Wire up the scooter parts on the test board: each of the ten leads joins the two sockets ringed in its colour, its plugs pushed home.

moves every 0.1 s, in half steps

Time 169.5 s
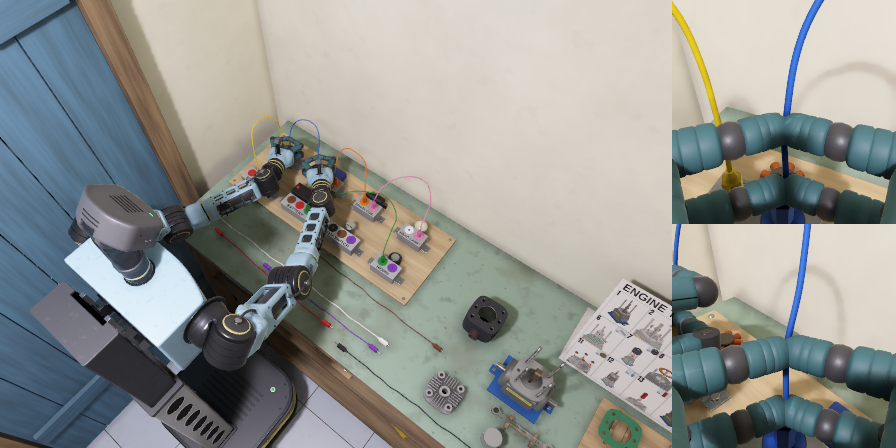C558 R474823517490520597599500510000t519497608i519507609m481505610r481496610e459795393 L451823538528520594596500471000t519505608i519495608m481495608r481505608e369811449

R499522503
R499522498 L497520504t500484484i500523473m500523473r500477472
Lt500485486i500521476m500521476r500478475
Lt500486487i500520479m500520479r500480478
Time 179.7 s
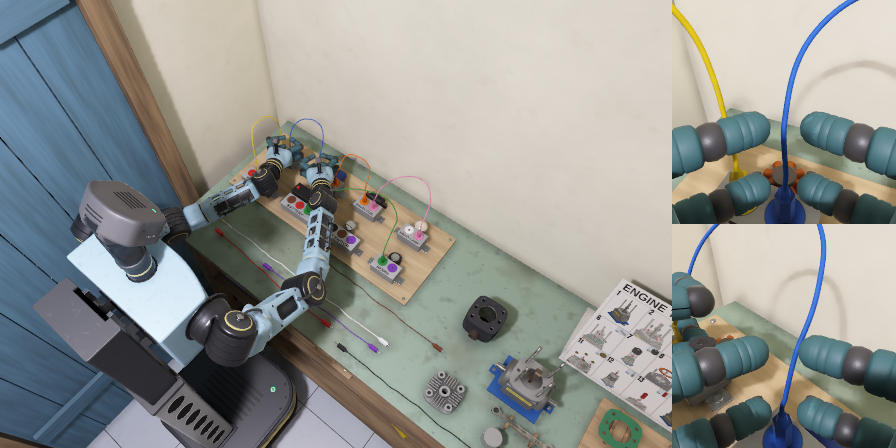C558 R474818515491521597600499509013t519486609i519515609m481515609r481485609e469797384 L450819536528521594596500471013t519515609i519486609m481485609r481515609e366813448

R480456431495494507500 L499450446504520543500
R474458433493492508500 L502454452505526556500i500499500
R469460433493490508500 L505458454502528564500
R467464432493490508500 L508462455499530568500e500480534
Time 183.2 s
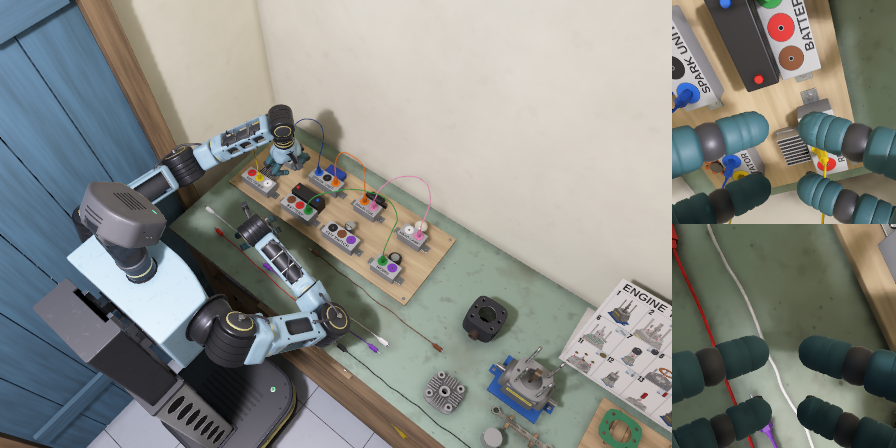C558 R431822446488587547590490543013t519486609i519515609m481515609r481486609e483800365 L453798488497600506414500449013t519514609i519485609m481485609r481515609e385769469

R501502502
hold
R498500501
hold
hold
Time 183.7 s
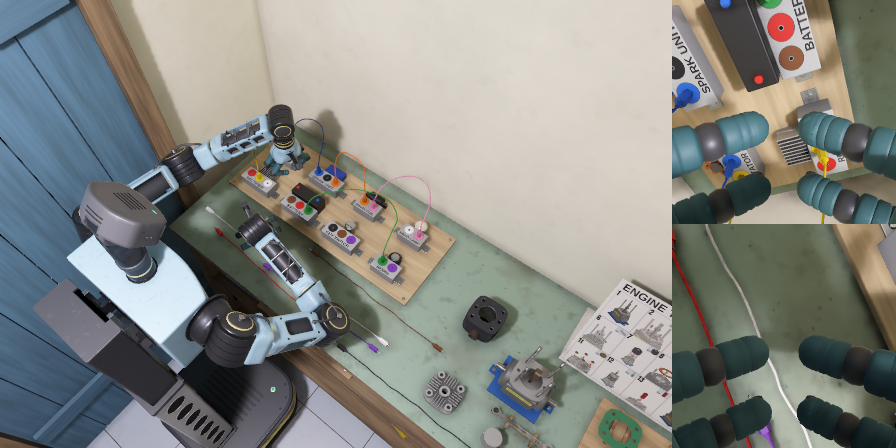C558 R431823447488587547590490543013t519486609i519515609m481515609r481486609e482800365 L453798488497600506414500449013t519514609i519485609m481485609r481515609e385769469

hold
hold
B499495502
B497487505
B495478509
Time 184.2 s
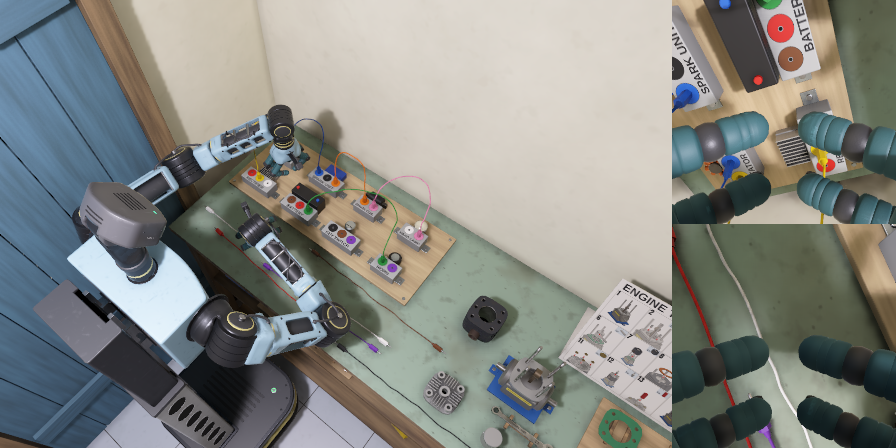C558 R431823446488588547589490544013t519486609i519515609m481515609r481486609e484800363 L454798487497600506415501448013t519514609i519485609m481485609r481515609e386769467

B493469512
B492461514
B491453517
B489447520
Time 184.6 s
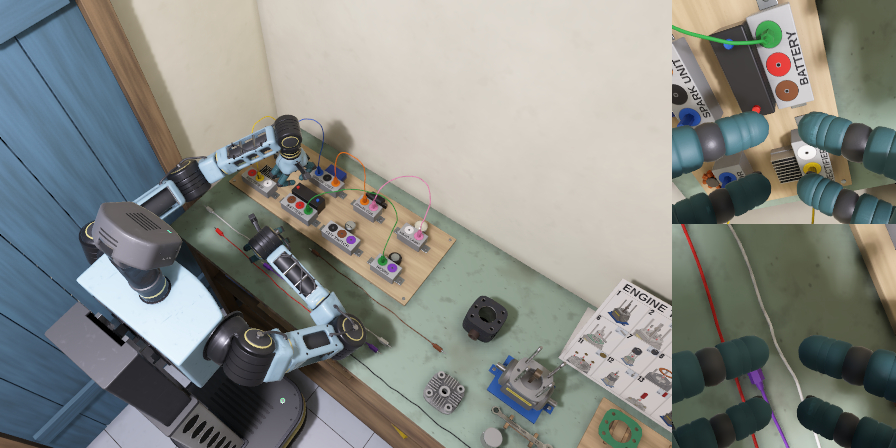C558 R437823436486587546588490547013t519486609i519515609m481515609r481486609e495800355 L458798479497600506416501445013t519514609i519485609m481485609r481515609e392769454

B488442522
B488439523
B487436524
B486434525
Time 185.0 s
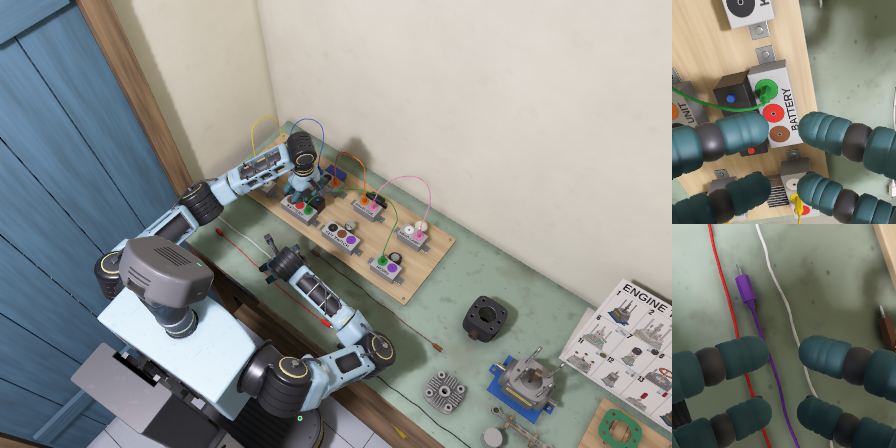C558 R451823418482587545584490553013t519486609i519515609m481515609r481486609e512800343 L469798462496600506421501439013t519514609i519485609m481485609r481515609e403769435

B487433525
B487434525
B487437524
B488441523
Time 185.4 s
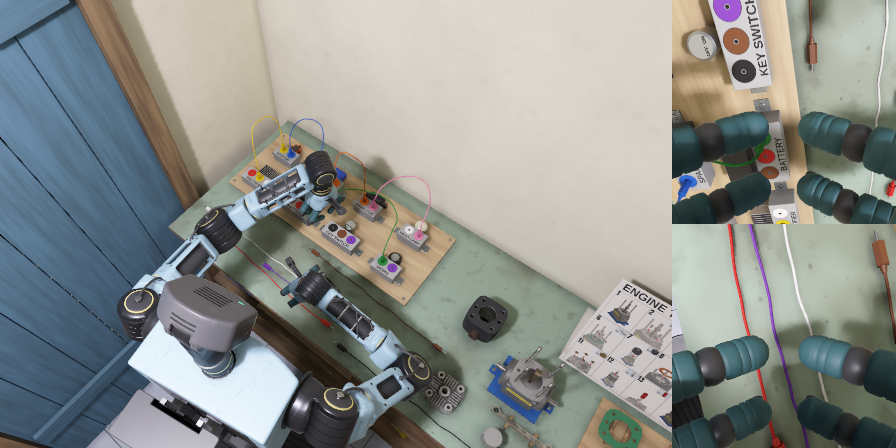C558 R466823401479587544580490560013t519486609i519515609m481515609r481486609e533800331 L481798446495600506426500433013t519514609i519485609m481485609r481515609e417769414

B489445521
B490451518
B492458515
B493466513
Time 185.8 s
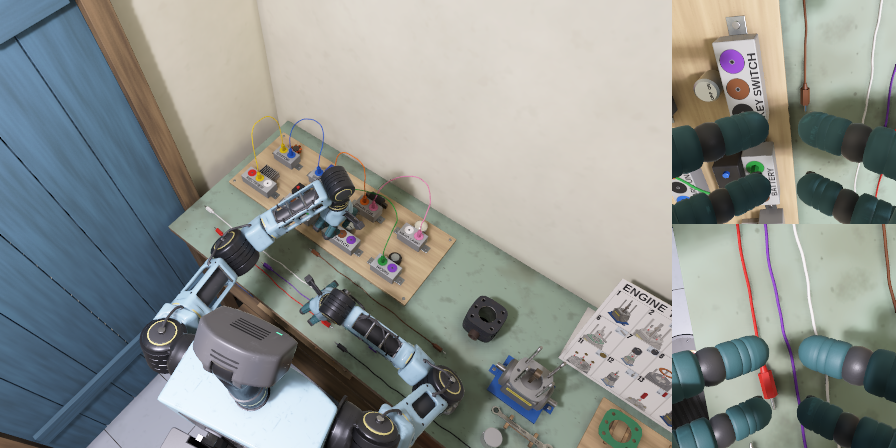C558 R479823389476587543576490564013t519486609i519515609m481515609r481486609e549800323 L490798435495600506430500429013t519514609i519485609m481485609r481515609e428769399

B494475510
B496484506
B499492503
hold
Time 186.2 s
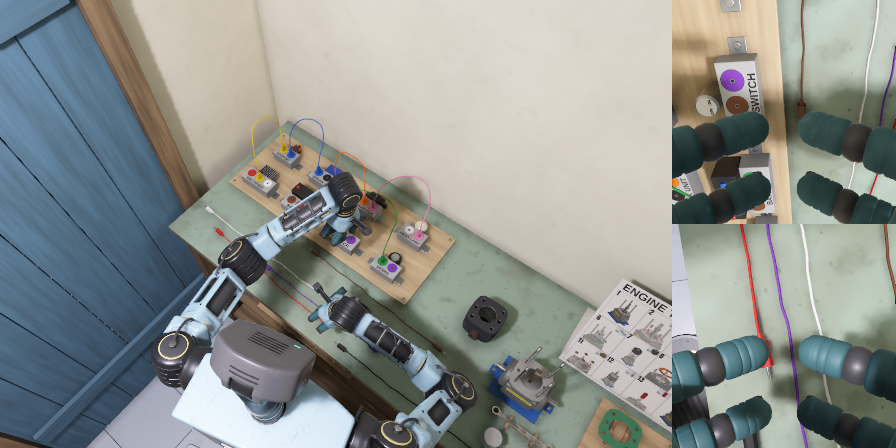C558 R483823385475587542575490566013t519486609i519515609m481515609r481486609e554800320 L494798431495600505431501427013t519514609i519485609m481485609r481515609e432769394

hold
hold
L500498496500502500500
L500498496
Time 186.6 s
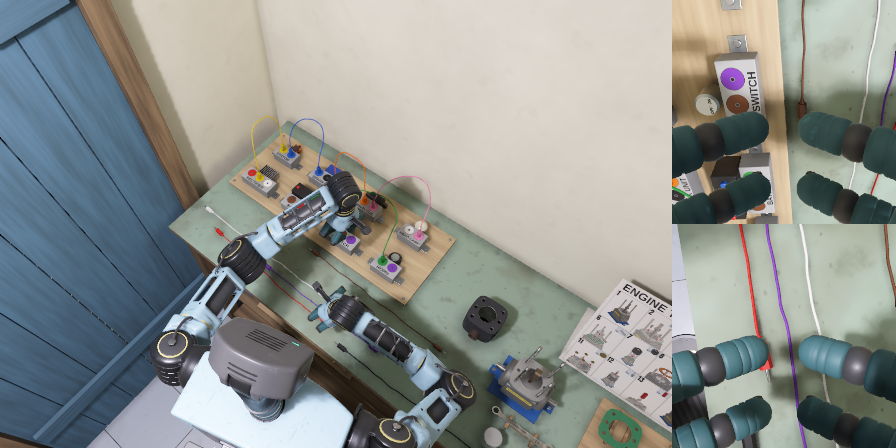C558 R482823385475587542575490566013t519486609i519515609m481515609r481486609e555800320 L493798431495600505431500428013t519514609i519485609m481485609r481515609e432769394

hold
hold
R496500500497498499500 L473508505e472502510
R492502502495498496500 L447516510e439504521
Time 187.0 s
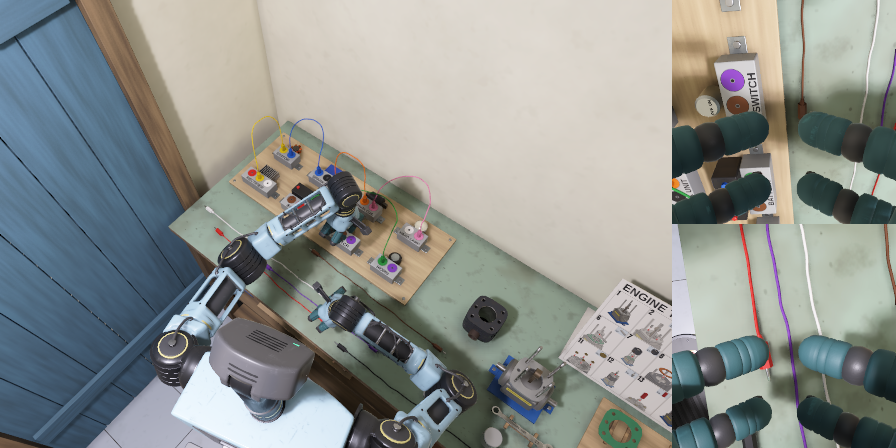C558 R483823385475588541575490566013t519486609i519515609m481515609r481486609e554800320 L493798431495600505431500428013t519514609i519485609m481485609r481515609e431769394

R487504505492496493500 L414526518499500498500e405504530
R483508507488496490500 L393534524e383500527
R480510506485494488500 L373544528495500496500e363492522
R480512506481492485500 L360550530492500493500e356498510
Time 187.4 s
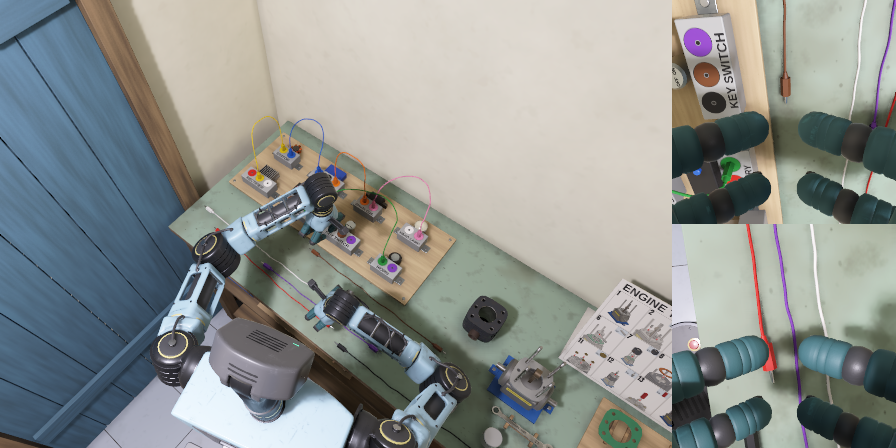C558 R481824386478590536573490568013t519486609i519515609m481515609r481486609e551799325 L479803435496600506431501428013t519514609i519485609m481485609r481515609e413769399

R480516506477490483500 L352554532491498491500e362512495
R480518506476490481500 L350556533491498491500e374520483
R480520506476490481500 L352558532e385518474
R482522505476490481500 L354558531497500499500e398514470
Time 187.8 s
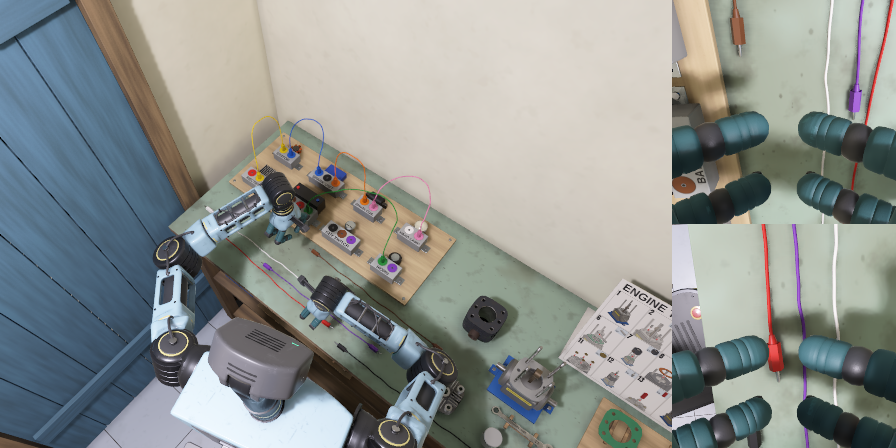C558 R478827387486596523568492573013t519486609i519515609m481515609r481486609e544796333 L455812441501600501431502428013t519514609i519485609m481485609r481515609e389772397

R482524505477490483500 L358560531499500503500e411506468
R483524507477490483500 L358562531503500505500e422506467
R484526504478492484500 L360566530505500509500e431510464
R484528504481492485500 L363566531507500510500
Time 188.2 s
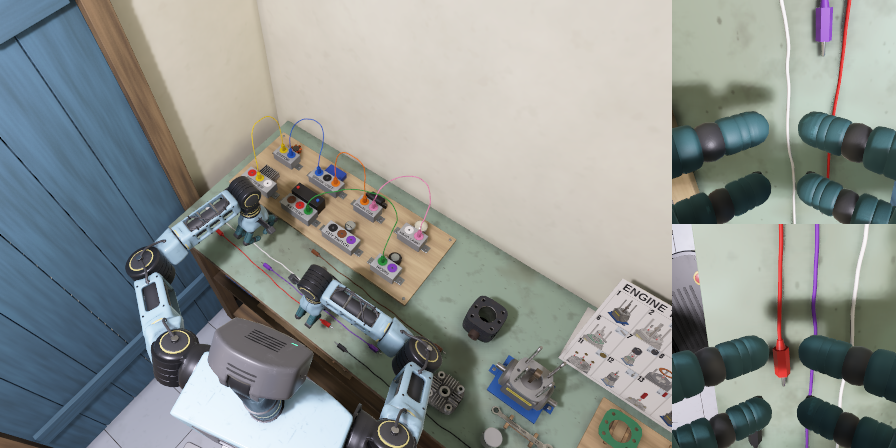C558 R474831388496600509563496578013t519486609i519515609m481515609r481486609e535794339 L430823446500600501431501428013t519514609i519485609m481485609r481515609e374773391

R486526503484492486500 L374560527507500510500
R488524504487494489500 L390552524
R492518502491496491500 L413542519
R494516501493498495500 L432534513
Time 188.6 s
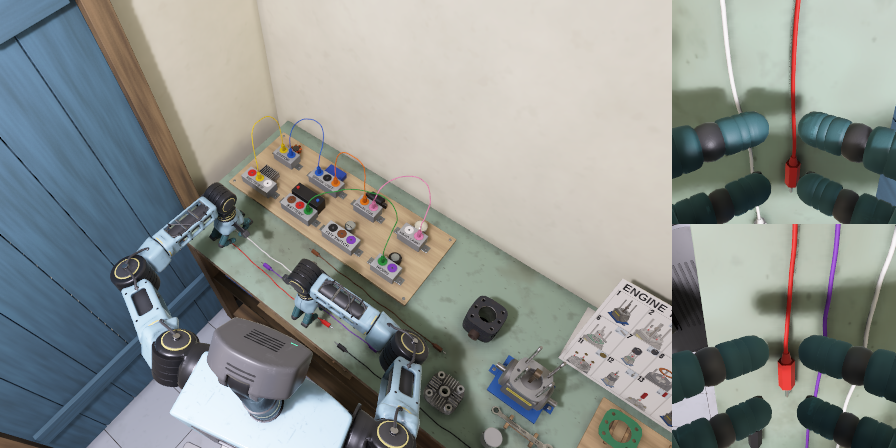C558 R472836389504600498559499581013t519486609i519515609m481515609r481486609e529792342 L407835452496600504431500428013t519514609i519485609m481485609r481515609e366774386

R496510500496498497500 L453522509
R497508499 L469514505
L485506501
R501502497500500500500
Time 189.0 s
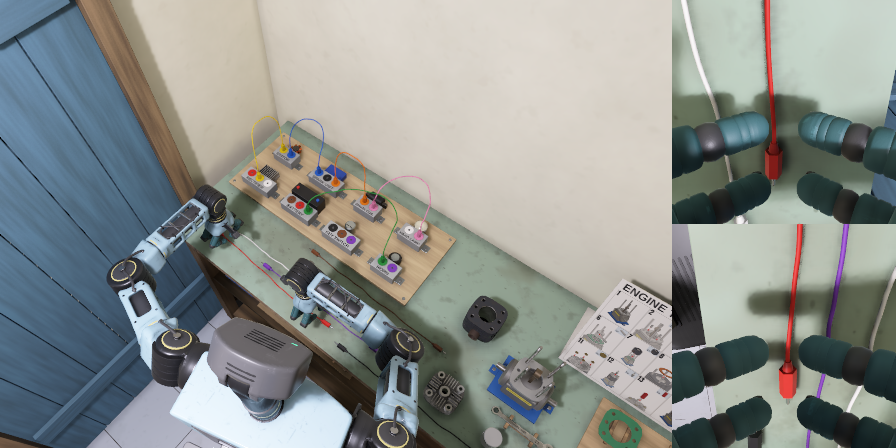C558 R471838390506600496559500581013t519486609i519515609m481515609r481486609e527792343 L400838453496600504431500428013t519514609i519485609m481485609r481515609e365774385

L499500498
L501498497501500502500
L501498497
hold
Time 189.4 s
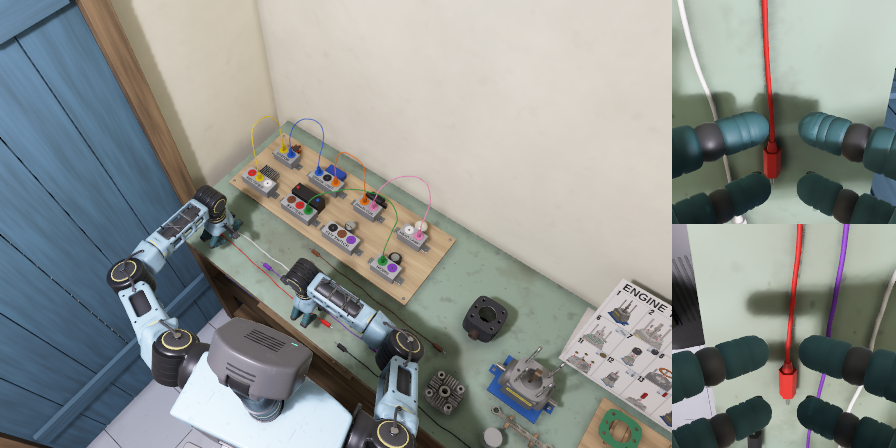C558 R471838390506600496559500581013t519486609i519515609m481515609r481486609e527792343 L400838453495600505431500428013t519514609i519485609m481485609r481515609e365774385

R501498497
hold
L504498498
R503498496
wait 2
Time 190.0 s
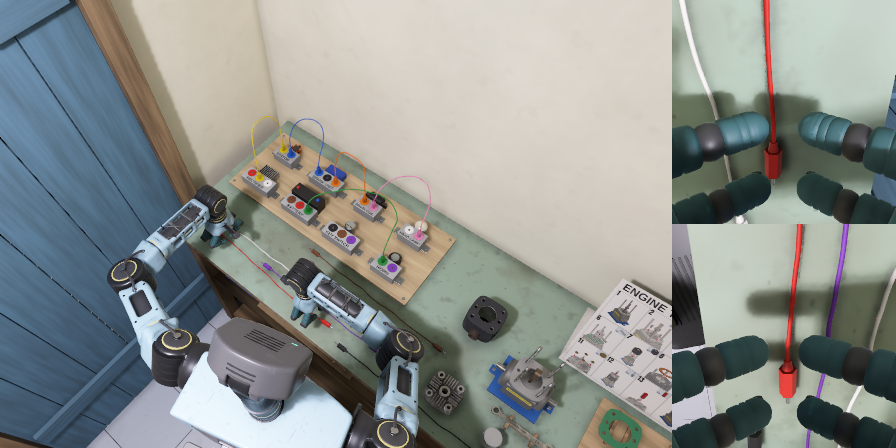C558 R471838389506600496559500581013t519486609i519515609m481515609r481486609e527792343 L400838454495600505431500428013t519514609i519485609m481485609r481515609e365774385

hold
R500512500500502500500 L503512501500498500500
R499528503500506500500 L505526504
R500550504500512500500 L505548506500496500500
R500562504500514500500 L505562506
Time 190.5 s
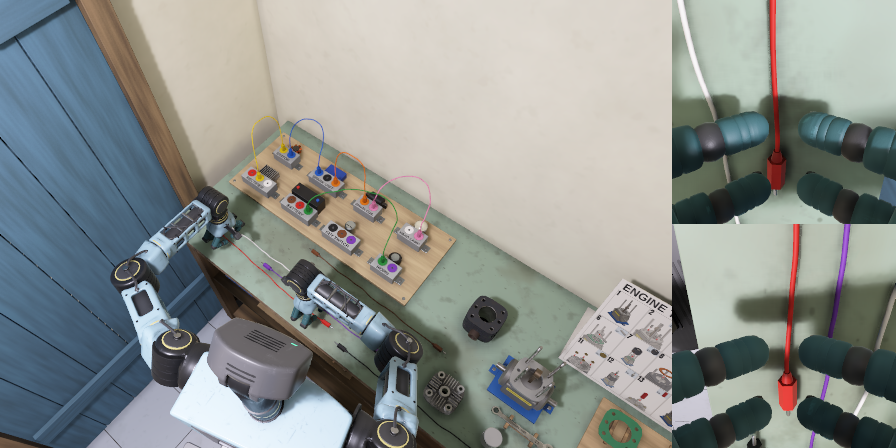C558 R471842390506600496561500579013t519486609i519515609m481515609r481486609e526793342 L401842454495600504432500427013t519514609i519485609m481485609r481515609e367776385

R501554502500512500500 L504554503
R501536502 L503534501
R502518499 L501516497
R501510497 L501508497
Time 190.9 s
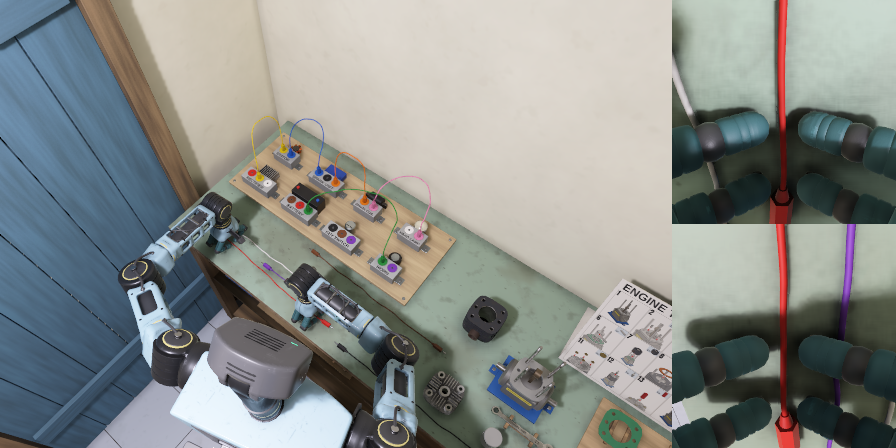C558 R471850391505600495565500576013t519486609i519515609m481515609r481486609e524796341 L401850455495600504433500426013t519514609i519485609m481485609r481515609e369779386

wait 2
Lt500501500
hold
Li500500501
hold
Rt500505500i500495500m500495500r500505500 Lt500496501i500504501m500505500r500495500
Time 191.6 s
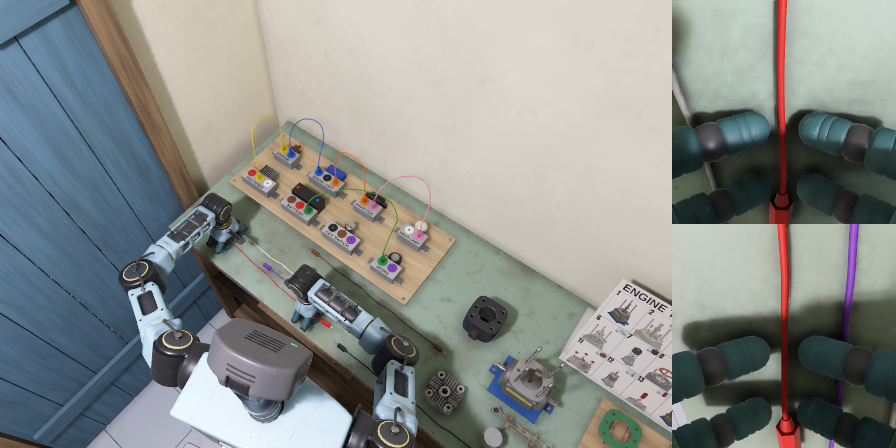C558 R471850391505600495565500576012t519486609i519515609m481515609r481486609e524796341 L401850455495600504433500426013t519514609i519486609m481485609r481515609e369779386

hold
Rm500495500 Lt500495500i500505500m500505500r500495500
Rt500504501i500496501m500495500r500505500 Lt500495500i500505500m500505500r500495500
Rt500504501i500496501m500495500r500505500 Lt500495500i500505500m500505500r500495500
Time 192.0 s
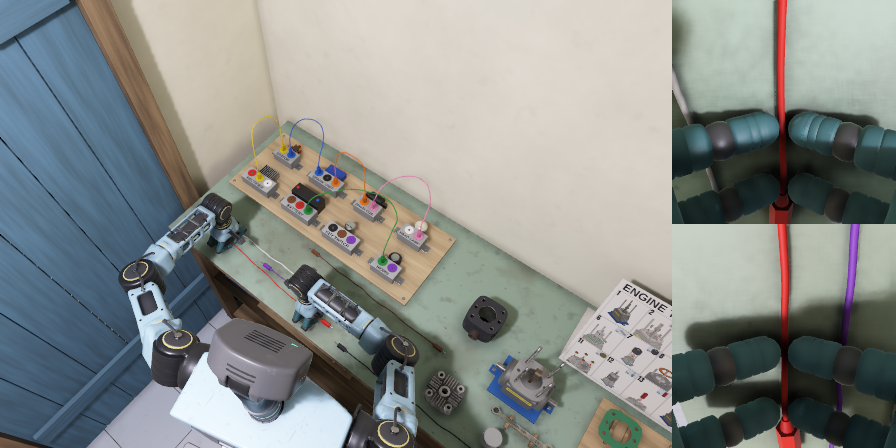C558 R471850391505600495565500576002t519491608i519509608m481509609r481491609e524796341 L401850455495600504432500426002t519509609i519491609m481491609r481510609e369779386

Rt500504501i500496501m500495500r500505500 Lt500495500i500505500m500505500r500495500
Rt500504501i500496501m500495500r500505500 Lt500495500i500505500m500505500r500495500
Rt500505500i500495500m500494499r500506499 Lt500495500i500505500m500505500r500494499
Rt500505500m500494499r500506499 Lt500495500m500506499r500494499
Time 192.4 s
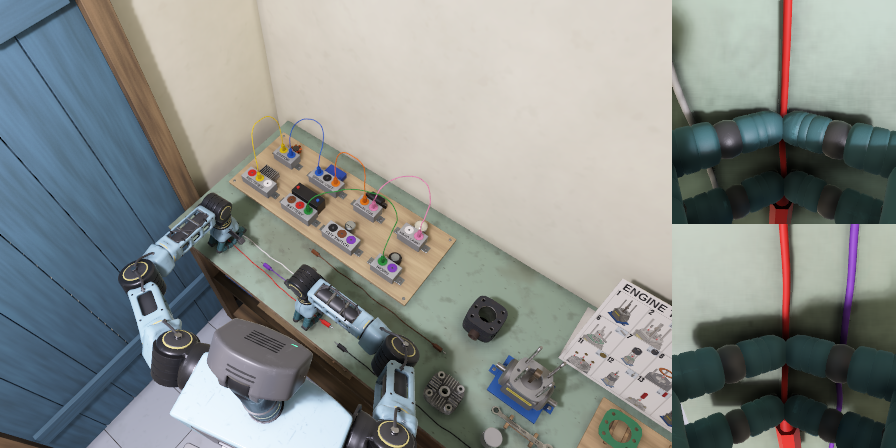C558 R471850391505600495565500576000t519495610i519507610m481507611r481493611e524796341 L401850455495600504432500426000t519506610i519493610m481493610r481507611e369779386

Rt500505499i500494499m500498498r500502498 Lt500499499i500502499m500503498r500497498
Lt500491492i500514489m500514488r500486487
Rt500505496i500493495m500491493r500509493 Lt500485484i500522476m500523474r500477474
Rt500512488i500483483m500481482r500519482 Lt500481478i500526466m500526464r500474463
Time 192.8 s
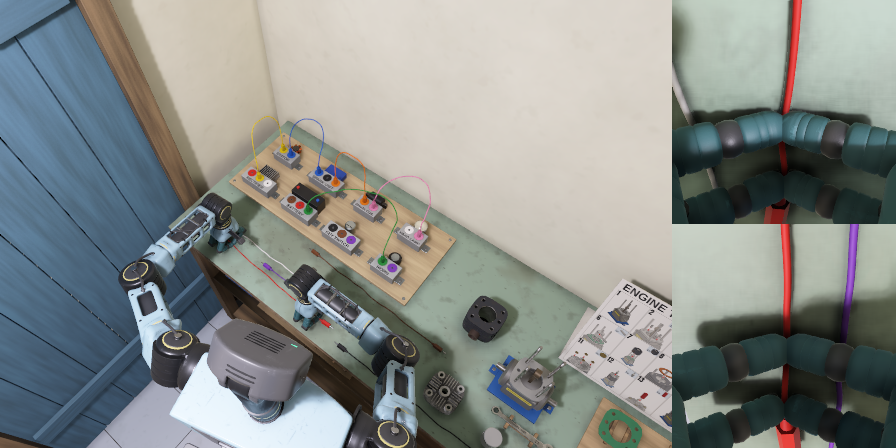C558 R471850391505600496565500576000t519496611i519507611m481507611r481493611e524796341 L401850455495600504432500426000t519505610i519493610m481494611r481506611e370779386

Rt500517480i500476471m500475470r500525470 Lt500481480i500525468m500525466r500474466
R502490499t500519478i500475467m500474466r500526466 L501486497t500482480i500525469m500525467
R503464501t500518479i500475468m500475467r500525467 L504460498
R504432507507500505500t500518480i500475469m500475468r500525468 L512432501503492494500
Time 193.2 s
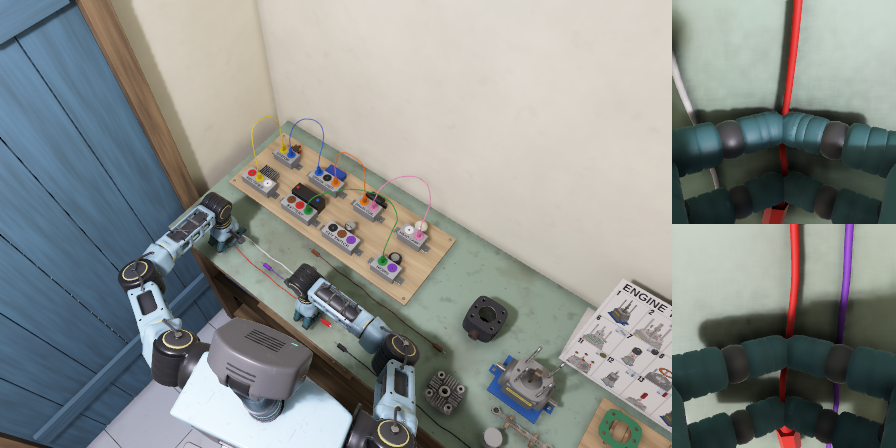C558 R471848391505600495565500576000t519496609i519507609m481504609r481496609e524795341 L401848455495600504432500426000t519504609i519494609m481495610r481505610e369778386

R507410514522500516500e546482501 L522410502506478486500
R513400520535500527500 L532402506510462477500
R515398528545500538500 L540404511517452473500
R518400534548498545500 L546410514520448469500e477474490
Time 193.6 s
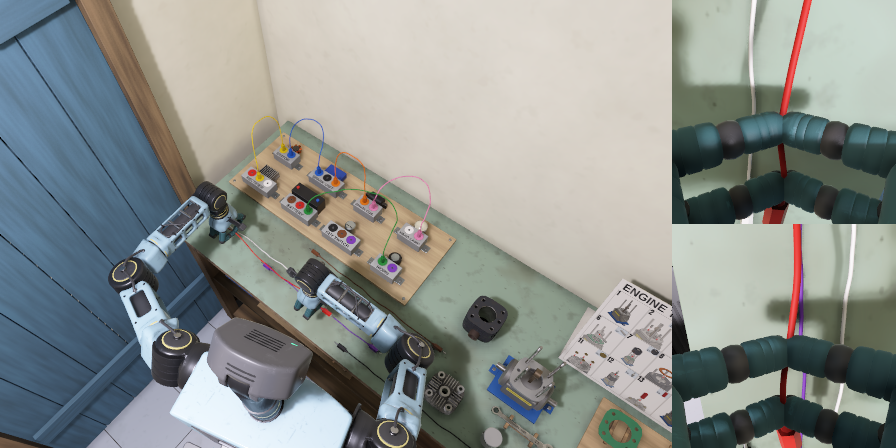C558 R472833395492599512565496576000t519496609i519507609m481504609r481496609e534793340 L406833457505599510447511416000t519504609i519494609m481495610r481505610e365774385

R520404539551498550500 L550414514524446467500
R521408541551500550500 L553416515526448464500
R525412543549504551500 L556418516528450458500
R527416547547508547500 L558420517525454453500
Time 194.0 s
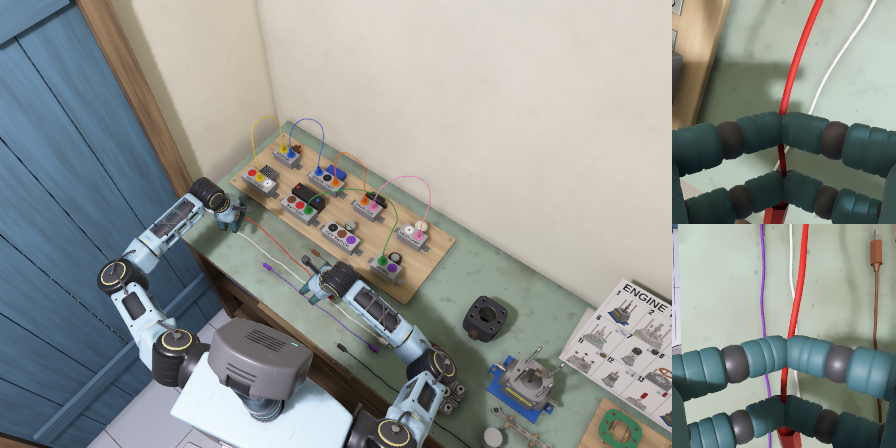C558 R475817403465585539567494574000t519496609i519507609m481504609r481496609e546796331 L415819460519594529480532407000t519504609i519494609m481495610r481505610e361771382

R530420550544512545500 L558420517525458449500
R532426553540516542500 L560424516522462443500
R535430554536522538500 L559428514519468438500
R535436554533526532500 L558432512516474435500
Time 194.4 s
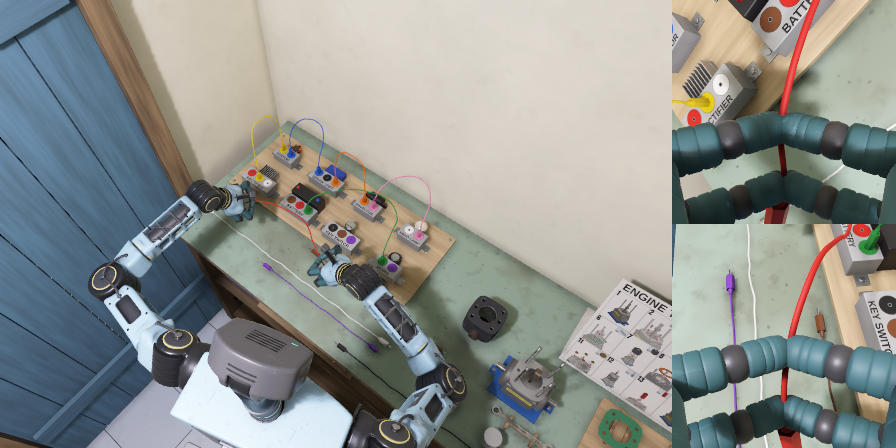C558 R479803413451563560574495567000t519496609i519507609m481504609r481496609e550800325 L426805464537580547515545412000t519504609i519494609m481495610r481505610e357769379

R532442553528530528500e496514488 L557436511510478434500
R531448551525532523500 L555440510505480432500
R531452551524534519500 L553444511501482429500
R531458551523536513500 L551450512499484428500
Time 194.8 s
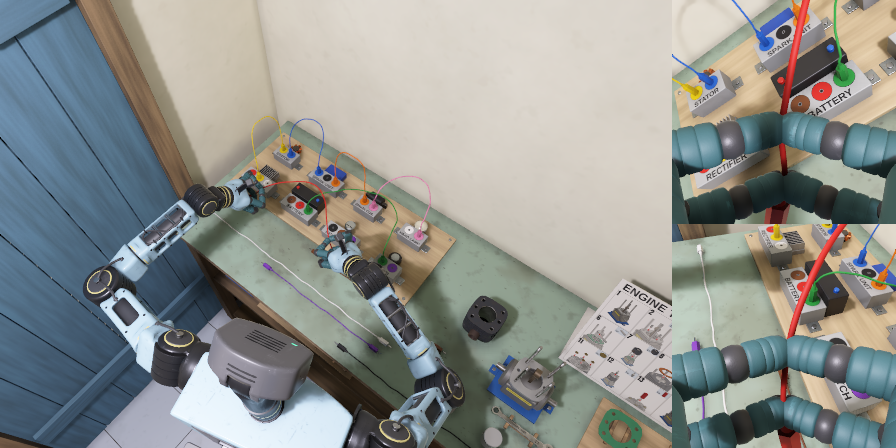C558 R485793422455545577586498552000t519496609i519507609m481504609r481496609e549802323 L436794467558558556543537417000t519504609i519494609m481495610r481505610e355769377

R531462551521538509500 L551456512495486430500
R530466548522536507500 L549462511493486436500
R527472542522532507500 L546470510493484443500
R524480537520524508500 L540476508496484453500
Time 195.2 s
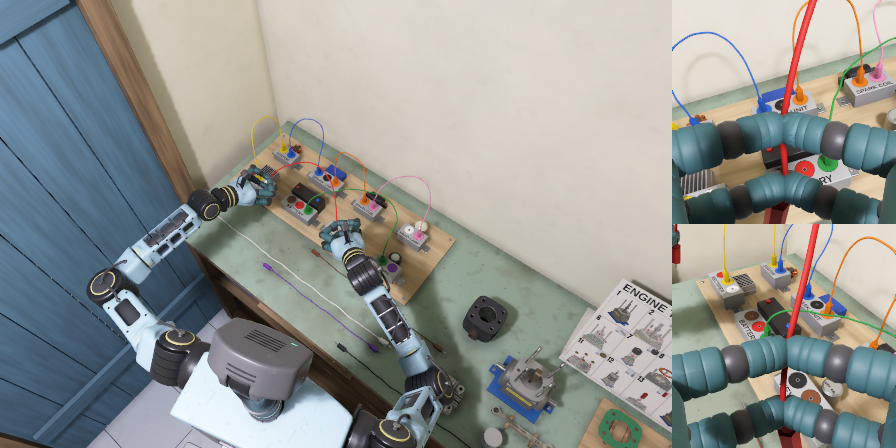C558 R490788431468535588594497535000t519496609i519507609m481504609r481496609e543805325 L444788469571538560558517421000t519504609i519494609m481495610r481505610e356773377

R521486532519518510500 L536484504498484462500
R517492523516512510500 L529488503499486473500e513516507
R513496516513508507500 L521494501500488482500
R508498507509504504500 L513494500501492488500
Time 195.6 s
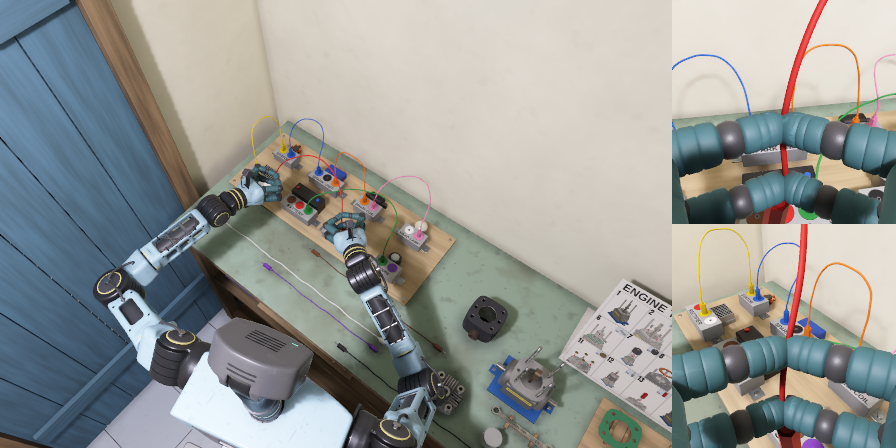C558 R493785437476523594597500525000t519496609i519507609m481504609r481496609e539807325 L449785471571523567568501427000t519504609i519494609m481495610r481505610e358776378

R504498503
R502498499
Lt500482481
hold
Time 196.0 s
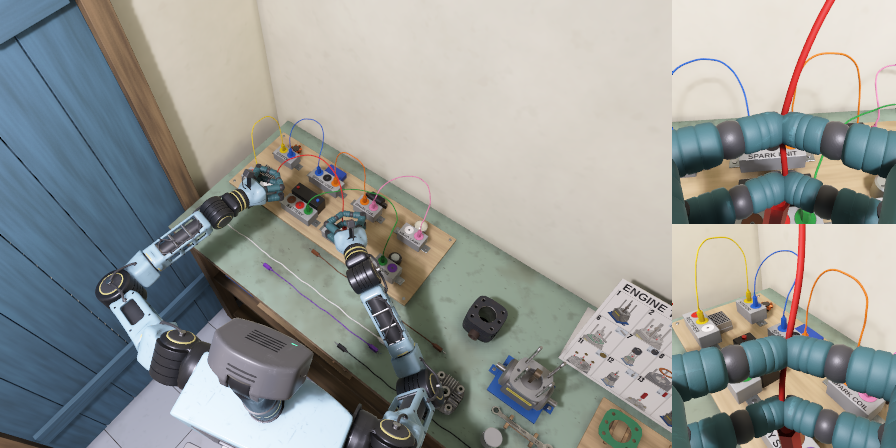C558 R494785438476521595597500524000t519496609i519507609m481504609r481496609e539808324 L450785471571520568569499428000t519504609i519494609m481495610r481505610e359777378

hold
hold
hold
L502500495
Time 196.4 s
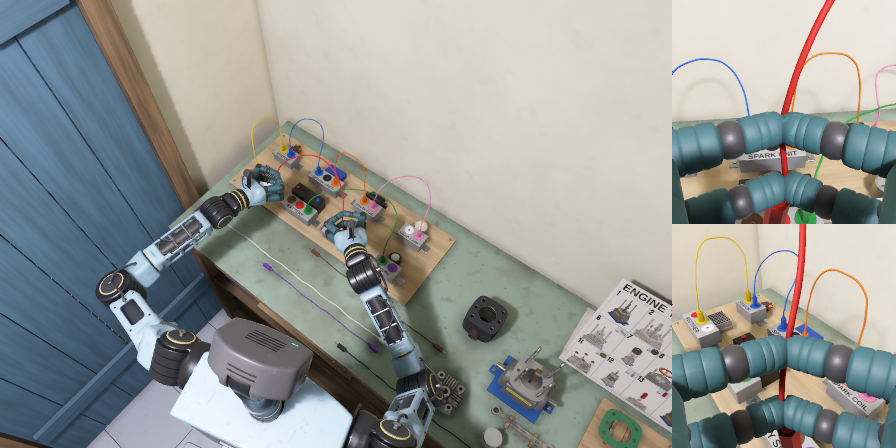C558 R494785438477521595597500524000t519496609i519507609m481504609r481496609e539808324 L450785471571520568569499428000t519504609i519494609m481495610r481505610e359777378

hold
hold
hold
hold
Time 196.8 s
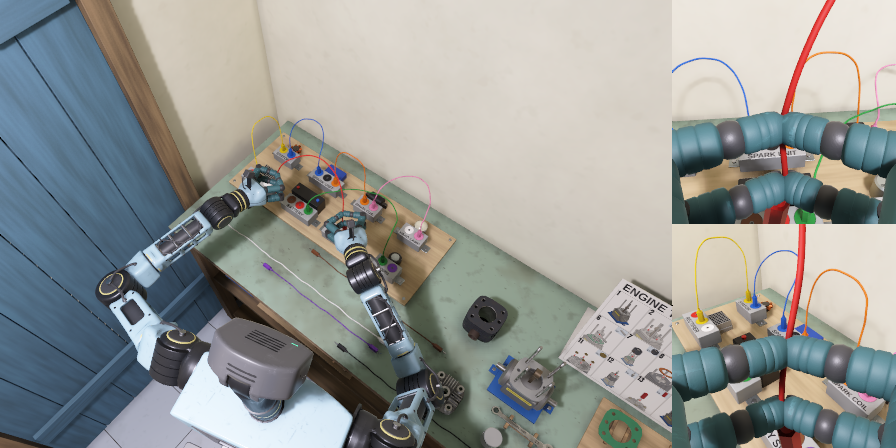C558 R494785438477521595597500524000t519496609i519507609m481504609r481496609e539808324 L450785471571520568569499428000t519504609i519494609m481495610r481505610e359777378

hold
hold
hold
hold
hold
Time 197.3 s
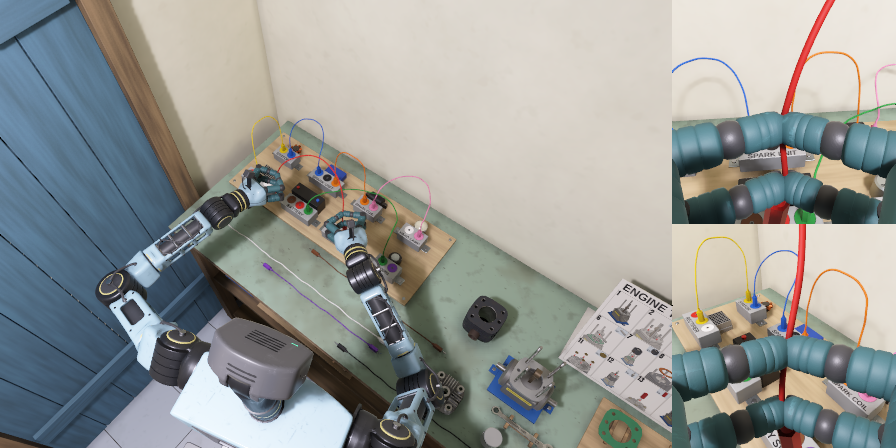C558 R494785438477521595597500524000t519496609i519507609m481504609r481496609e539808324 L450785471571521568569499428000t519504609i519494609m481495610r481505610e359777378

hold
hold
L503498496e508520498
Le513538495
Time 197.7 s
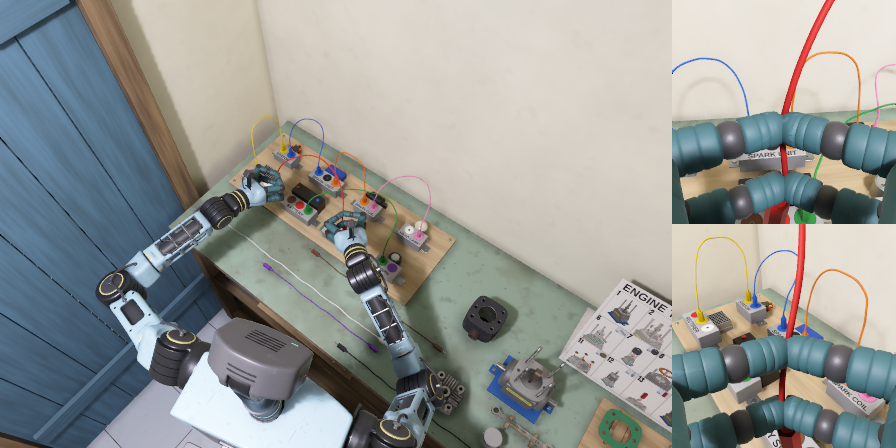C558 R494785438477521595597500524000t519496609i519507609m481504609r481496609e539808324 L450785471570521568569500428000t519504609i519494609m481495610r481505610e359778378

Le521552493
Le525558491
Le525554491
hold
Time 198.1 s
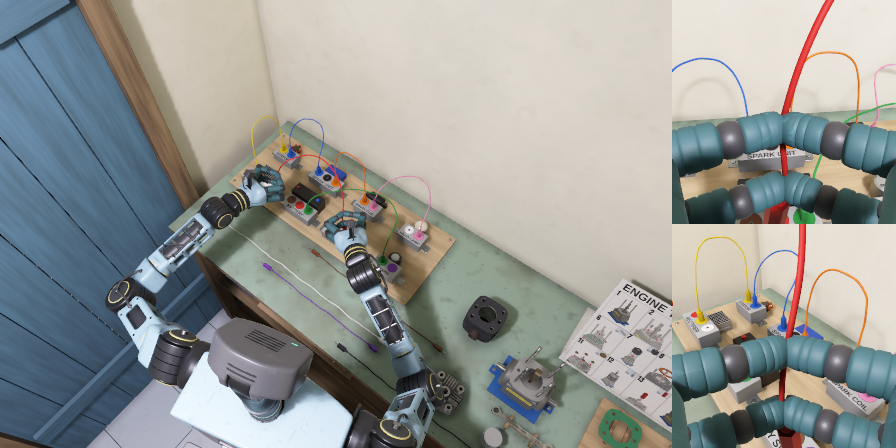C558 R494785438477521595597500524000t519496609i519507609m481504609r481496609e539808324 L451785471571521568569499428000t519504609i519494609m481495610r481505610e362786377

hold
hold
hold
B500501500
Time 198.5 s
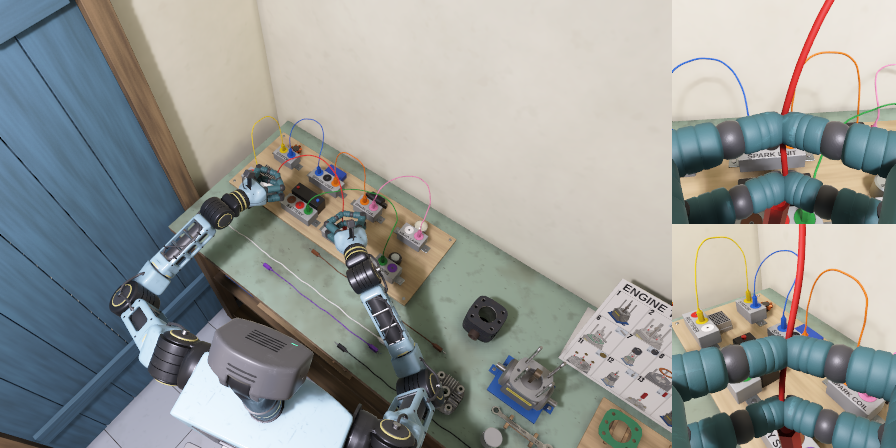C558 R494785438477521595597500524000t519496609i519507609m481504609r481496609e539808324 L450785471570521568569499428000t519504609i519494609m481495610r481505610e363788376

B502508500
B504519500
B506531500
B509541501
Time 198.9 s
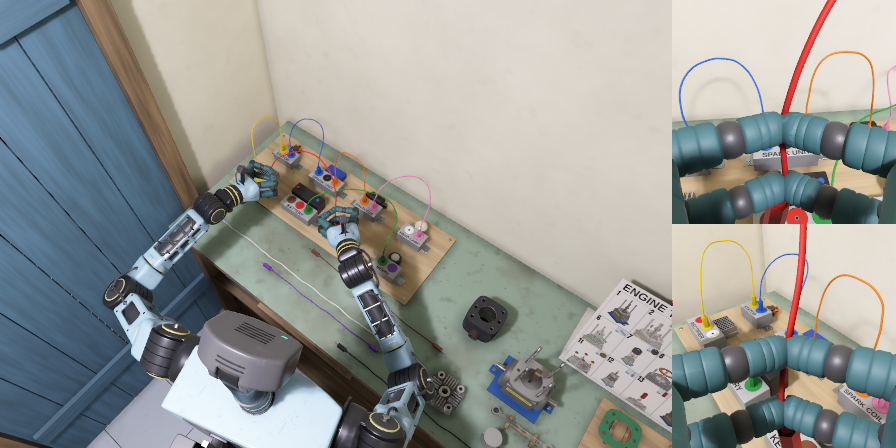C558 R486785443476521595597500524000t519496609i519507609m481504609r481496609e532808329 L443785476570521568570500428000t519504609i519494609m481495610r481505610e357788380

B511549501
B511554501
B511556500
B511554500
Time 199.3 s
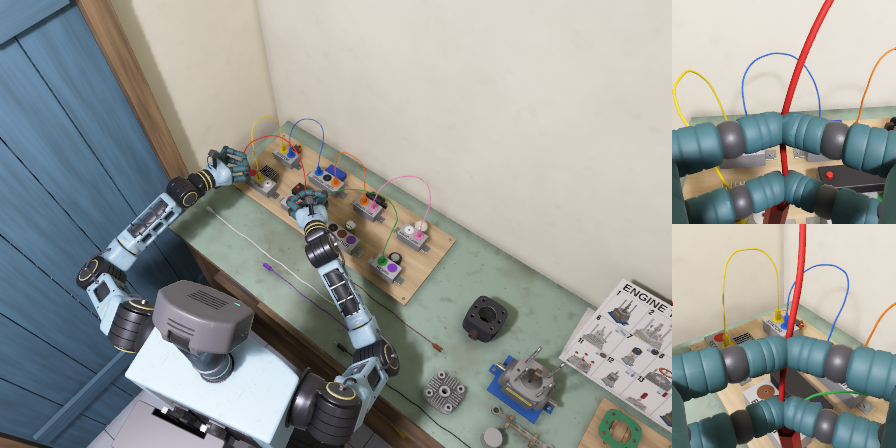C558 R465785457476521595597500524000t519496609i519507609m481504609r481496609e513808342 L422785491570520568570499428000t519504609i519494609m481495610r481505610e338788394

B510549501
B509542501
B507532500
L505496493501500502500 B504520500
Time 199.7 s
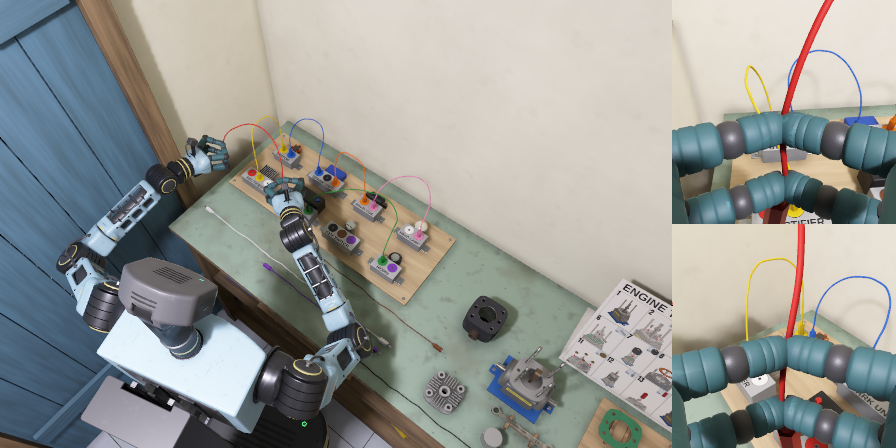C558 R451785468476521595597500524000t519496609i519507609m481504609r481496609e498808353 L408785501570520568570499428000t519504609i519494609m481495610r481505610e322788405

L505496493 B502508500
hold
hold
hold
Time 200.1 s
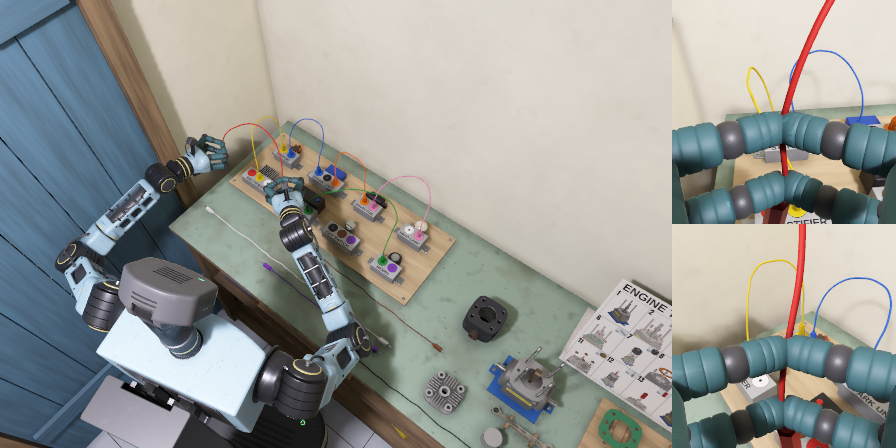C558 R452785467476521595597500524000t519496609i519507609m481504609r481496609e496808354 L408785501570521568570500428000t519504609i519494609m481495610r481505610e320788406

hold
hold
hold
hold
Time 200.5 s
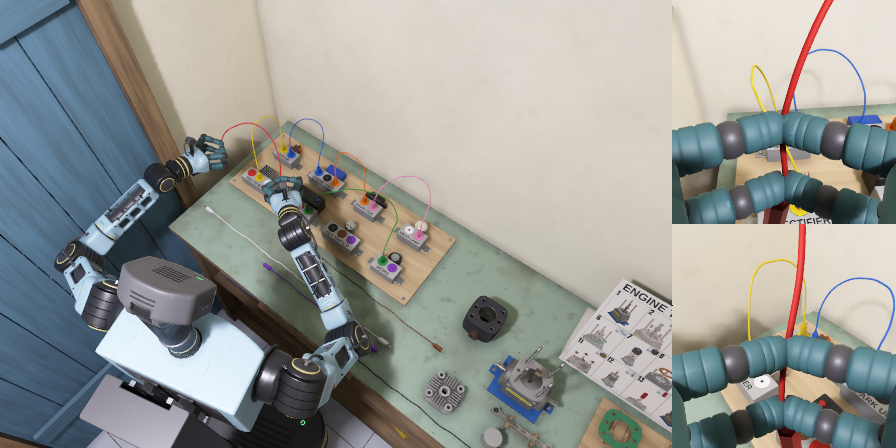C558 R450785468476521595597500524000t519496609i519507609m481504609r481496609e496808355 L407785501570521568570500428000t519504609i519494609m481495610r481505610e320788406

hold
hold
hold
R505514509 L506514508
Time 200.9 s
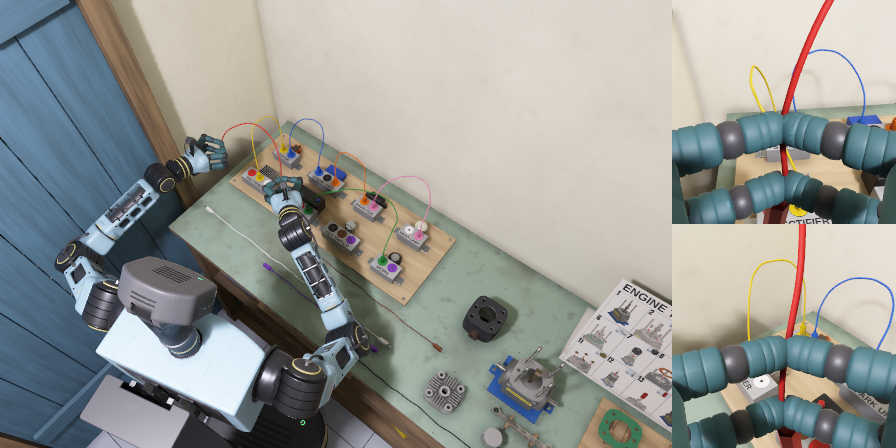C558 R451785468476521595597500524000t519496609i519507609m481504609r481496609e496808355 L407785501570521568570500428000t519504609i519494609m481495610r481505610e320788406

R508532523500496500500 L514530522
R509552538500484500500 L521550536497504495500
R509566547500474500500 L524564546494508492500
R513578554500472500500 L527578551494508492500
